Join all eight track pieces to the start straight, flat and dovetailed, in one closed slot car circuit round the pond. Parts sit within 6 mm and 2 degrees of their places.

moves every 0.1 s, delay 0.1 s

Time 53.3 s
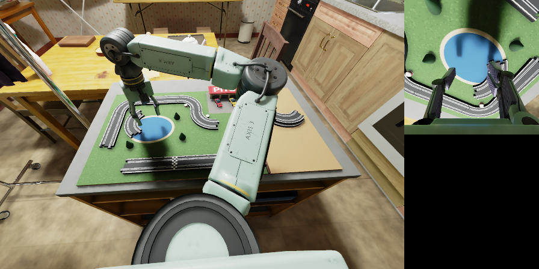C552 R445605357500600500418500443066e531556334 E496552

R466509488500493500500
R480511493500496501500
R491510497500498501500
R498506499
hold
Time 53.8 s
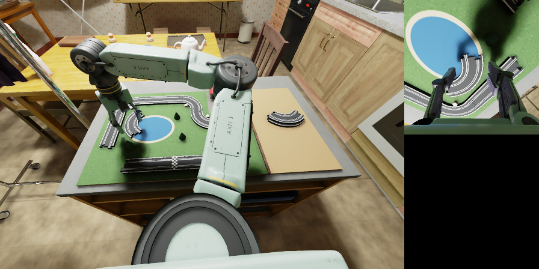C552 R430610352500600500425500434066e519557338 E496552

hold
hold
R500505500
R500510500
R500514500
R500515501
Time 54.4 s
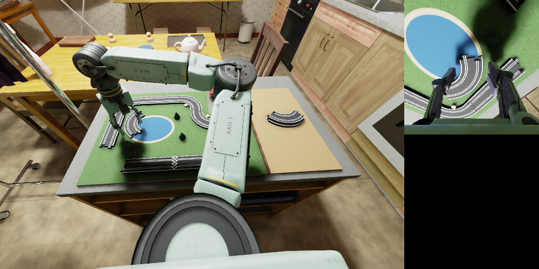C552 R430612351500600500425500434066e519558339 E496552

R500513501
R499508500
hold
hold
hold
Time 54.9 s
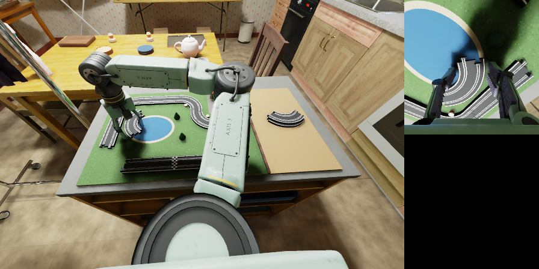C552 R430617352500600500425500434066e519561339 E496552

R501500500500500500483
hold
hold
hold
hold
hold
